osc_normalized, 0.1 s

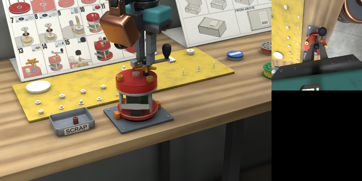R 577 278 143, 0 0 -100, -99 -12 0, 17. Base. Camera -62 898 515, 66 -60 -45, -69 -73 -3

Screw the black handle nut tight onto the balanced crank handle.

[0.000, 0.000, 0.000, 0.000, 0.002, -0.322, 0.84, 0.000, 0.000, 0.000]
